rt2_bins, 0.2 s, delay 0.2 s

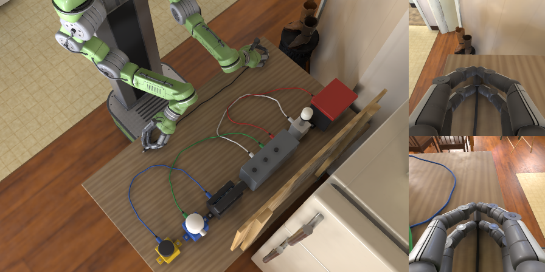R 411 -269 28, -1 -79 -61, -100 1 0, 0, tips 19 -7 146, 18 6 146, -18 11 147, -18 -9 147. L 421 352 27, 1 80 -60, 100 -2 0, 0, tips 18 6 146, 18 -7 146, -18 -9 146, -18 10 147. Base. Camera 982 -473 1469, -29 25 -92, 68 74 -2

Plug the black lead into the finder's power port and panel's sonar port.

0 135 128 134 128 128 128 255 128 128 128 128 128 128 128 128 128 128 128 128 135 128 135 128 128 128 255 128 125 127 128 131 127 128 132 126 128 125 126 128 128 128
